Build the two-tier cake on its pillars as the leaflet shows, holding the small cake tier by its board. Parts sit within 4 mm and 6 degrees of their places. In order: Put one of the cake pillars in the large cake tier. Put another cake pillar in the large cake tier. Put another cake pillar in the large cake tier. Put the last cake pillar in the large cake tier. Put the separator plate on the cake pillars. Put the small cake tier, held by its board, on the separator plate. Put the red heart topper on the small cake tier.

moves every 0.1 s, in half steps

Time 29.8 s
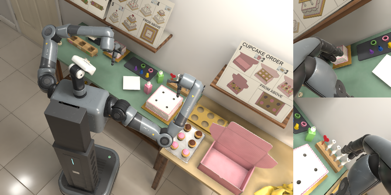C554 R578820500499600500526500597096t517487622i529606624m506607625r482607621e556839426 L478818554499600500475500403096t517513622i529394623m506393625r482393621e387781555

hold
hold
Lr501511502
Lr504542495
Lr505563468
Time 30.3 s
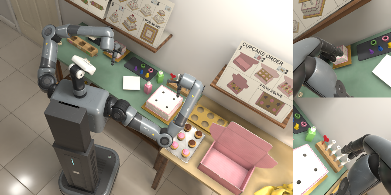C554 R578820500499600500526500597096t517487622i529606624m506607625r482607621e556839426 L478818554499600500475500403096t517513622i529394623m506393625r485424620e387781555

Lr503550450
Lr501522458
hold
Lr500501493
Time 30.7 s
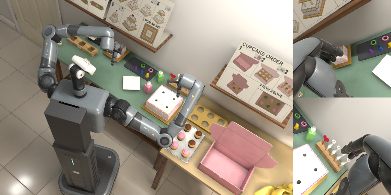C554 R578820500499600500526500597096t517487622i529606624m506607625r482607621e556839426 L478818554499600500475500403096t517513622i529394623m506393625r487461571e387781555

Lr500500495
Lr500499496 B500500497
B500500489
B500500476
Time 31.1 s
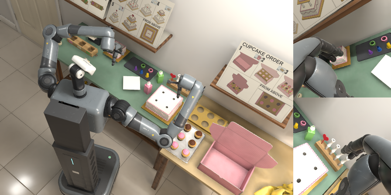C554 R579819497500600500528500596096t517487622i529606623m506607625r482607621e555839425 L480818553499600500473500404096t517513622i529394623m506393625r487460567e388781555

R500500497 B500500463
R503500494 L503500497 B500500453
B500500445
B500500438
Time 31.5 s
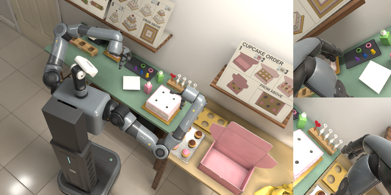C554 R584820475499600500542500591096t517487622i529606623m506607625r482607621e550839409 L495818545499600500459500409096t517513622i529394623m506393625r487460567e402781560

L501498499 B500500432
R499500499 B500500427
B500500423
B500500422
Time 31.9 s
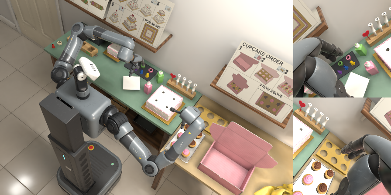C554 R585820440499600500561500579096t517487622i529606623m506607625r482607621e537839384 L514818529499600501439500420096t517513622i529394623m506393625r487460567e426781565

L499500499 B500500422
B500500424
B500500428
B500500435
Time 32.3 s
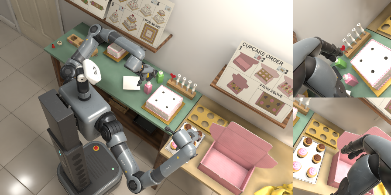C554 R578820407499600500577500564096t517487622i529606623m506607625r482607621e519839363 L529818509499600501423500436096t517513622i529394623m506393625r487460567e452781563

L499500501 B500500442
B500500451
R500498503 B500500461
B500500472
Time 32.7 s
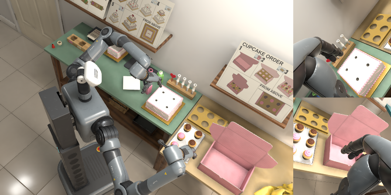C554 R570820387500600501585500552096t517487622i529606623m506607625r482607621e504839350 L535818495499600501415500448096t517513622i529394623m506393625r487460567e469781559

L499500504 B500500483
R501500504
hold
hold
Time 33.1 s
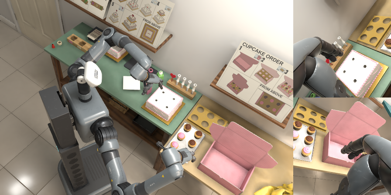C554 R569820385500600500586500550096t517487622i529606623m506607625r482607621e500839348 L536818494499600501414500449096t517513622i529394623m506393625r487460567e472781558

hold
hold
hold
R500506500 L500506500
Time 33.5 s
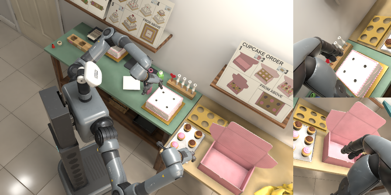C554 R569820385500600500586500550096t517487622i529606623m506607625r482607621e501839348 L536818494500600501414500449096t517513622i529394623m506393625r487460567e472781558

R500520500e500520500 L500520500e500518500
R500534500e500536500 L500534500e500536500
R500540500e500542500 L500540500e500544500
R500536500e503538500 L500536500e500540500
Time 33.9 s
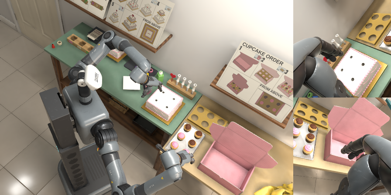C554 R569827385500600500586500550096t517487622i529606623m506607625r482607621e500845348 L536826494499600501414500449096t517513622i529394623m506393625r487460567e472787558

R499524501e503526500 L499526501e499528499
R499508501
hold
hold
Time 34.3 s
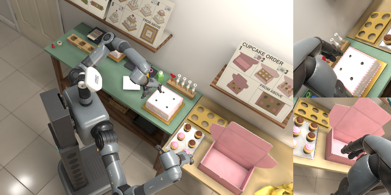C554 R569829385500600500586500550096t517487622i529606623m506607625r482607621e501848348 L536828494500600501414500449096t517513622i529394623m506393625r487460567e471791558

hold
hold
L508512520496498496500t500496501i500504501m500504500
L516524543489496489500t500490502i499509501m500510500
L523536567482492484500t500490501i499512501m500512500
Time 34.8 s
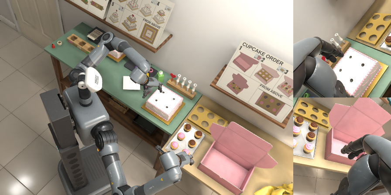C554 R569830384500600501586500550096t517487622i529606623m506607625r482607621e501848348 L538831498503600497415501448093t517508623i529399625m506398625r487460567e469793563

L526546584478490480500t500488501i499512500m500512500
L520550589475490477500t500488500i499511500m500512500
L514550589475490477500t500488500i499511500m500512500
L509550589475490477500t500489500i499511500m500512500
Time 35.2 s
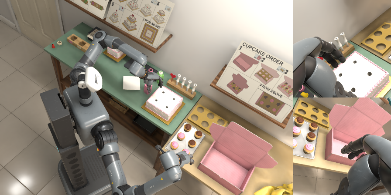C554 R569829385500600500586500550096t517487622i529606623m506607625r482607621e501848348 L543841516520596480419505441062t517493624i527415625m506414625r487460567e453805577

L506552589473488476500t500489500i499511500m500512500
L505552588473488476500t500490500i499510500m500511500
L505552588473490476500t500491500i500505500m500505500
L510552591475490477500t500498500i500503500m500503500
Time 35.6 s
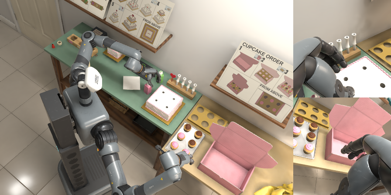C554 R569829385500600500586500550096t517487622i529606623m506607625r482607621e501848348 L545852535539585464425506434037t517481624i526427625m506427625r487460567e433814584

L519552594476488478500
L529548592479488481500t500495499i500505499m500504499r500500499
L540544590482488484500t500498500i500501500m500501500r500500499
L553538586486490489500t500495499i500502499m500502499e518526502
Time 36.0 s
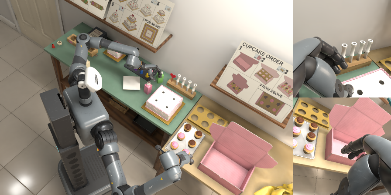C554 R569829385500600500586500550096t517487622i529606623m506607625r482607621e501848348 L552862554553572455432505427031t517478623i526430624m506430624r487460566e425821585

L561530580489490491500t500501500i500498500m500499500r500500501e537524500
L571522573493490496500
L577518567496492501500
L578514563497492503500
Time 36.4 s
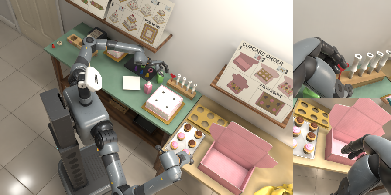C554 R569829385500600500586500550096t517487622i529606623m506607625r482607621e500848348 L567868571558567454437502423033t517478623i526429624m506429624r487460567e436827585

L574512559497492503500
L559508543499494501500
L541504527501496501500
L521500513
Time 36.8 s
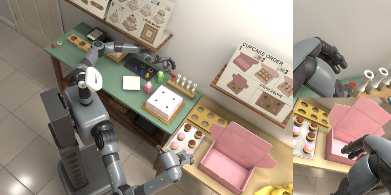C554 R569830385500600500586500550096t517487622i529606623m506607625r482607621e500848348 L579870582559568456440500420033t517478623i526428624m506429624r487460567e448832582

hold
hold
hold
hold
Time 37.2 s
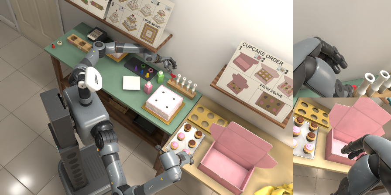C554 R569829385500600500586500550096t517487622i529606623m506607625r482607621e500848348 L580870582559568456440500420033t517478623i526428624m506429624r487460567e449832581

hold
hold
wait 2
L511510489
L523520480
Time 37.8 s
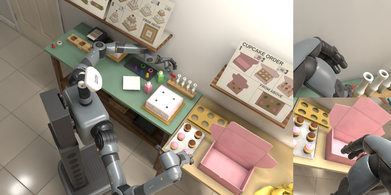C554 R569829385500600500586500550096t517487622i529606623m506607625r482607621e501848348 L582872580559568456440500420033t517478623i526428624m506429624r487460567e450833581

L533528474
L536530471
L534524472
L530516476
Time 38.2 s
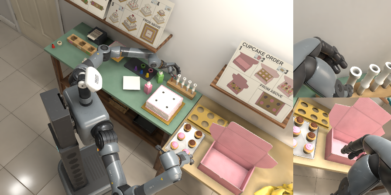C554 R569829385500600500586500550096t517487622i529606623m506607625r482607621e500848348 L590877575559568456440500420033t517478623i526428624m506429624r487460567e457835577

L526510478
L521506482
L511506492
L504506499499500501500
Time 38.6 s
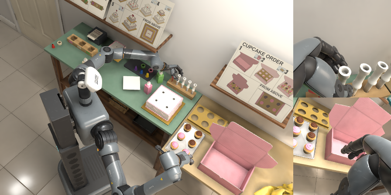C554 R569829385500600500586500550096t517487622i529606623m506607625r482607621e500848348 L593878572559568456440501420033t517478623i526428624m506429624r487460566e462836575

hold
Lt500497500i500502500m500502500
Lt500495500i500504500m500504500
hold
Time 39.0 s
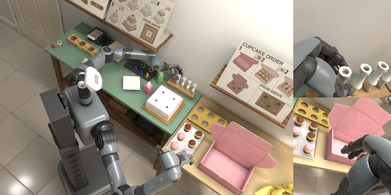C554 R569829385500600500586500550096t517487622i529606623m506607625r482607621e500848348 L593878572559568456440500420027t517475623i526431624m506432624r487460566e462836575

Lt500496500i500504500m500504500
Lt500497500i500504500m500504500
Lt500497500i500504500m500504500
Lt500497500i500504500m500504500
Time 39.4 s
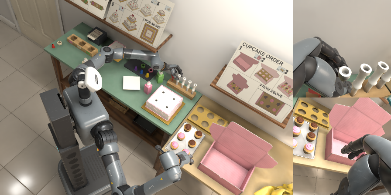C554 R569829385500600500586500550096t517487622i529606623m506607625r482607621e500848348 L593878572559568456440500420019t517471623i525436624m506436624r487460566e463836575

Lt500496500i500504500m500504500
Lt500496500i500504500m500504500
Lt500496500i500504500m500504500
Lt500501500i500504500m500499500
